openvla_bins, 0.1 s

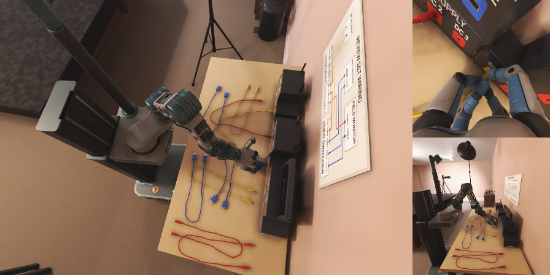R 266 134 1038, 78 34 52, -17 92 -35, 1, tips 0 -11 158, 31 0 157, 0 10 156, 9 0 142. Base. Camera 1064, -10 -37 -92

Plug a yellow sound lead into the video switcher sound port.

129 128 128 128 128 128 0 128 129 128 128 128 128 128 126 127 128 128 128 128 128 128
